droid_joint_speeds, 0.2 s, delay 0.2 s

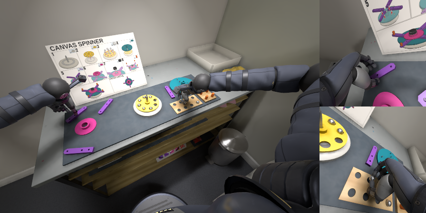R joints 105 63 -123 112 52 -49 67, 549 -299 872, 0 -1 -100, 100 -1 0, 5, tips 18 32 106, 18 60 108, 6 44 69, -10 40 61, -21 40 55. L joints 85 41 -92 91 49 -87 95, 633 265 900, 0 0 -100, -74 -68 0, 32, tips 15 -23 125, 24 -70 126, 6 -70 125, -10 -40 66, -21 -39 59. Torso joints 646. Base. Camera 126 -26 1356, 64 -22 -74, -32 -95 0

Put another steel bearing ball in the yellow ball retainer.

[-0.05, -0.60, 0.13, -0.08, -0.03, -0.32, 0.64, 1.00, 0.000, 0.000, 0.000, 0.000, 0.000, 0.000, 0.000, 0.000, -0.009, 0.000, 0.004, -0.007, 0.000, 0.000, -0.005, -0.02, 0.00, -0.01, -0.01, -0.01, 0.02, 0.01, 0.66, 0.000, 0.000, 0.000, 0.000, 0.000, 0.000, 0.000, 0.000, 0.000, 0.000, 0.000, 0.000, 0.000, 0.000, 0.000, 0.011, 0.000, 0.000, 0.00]
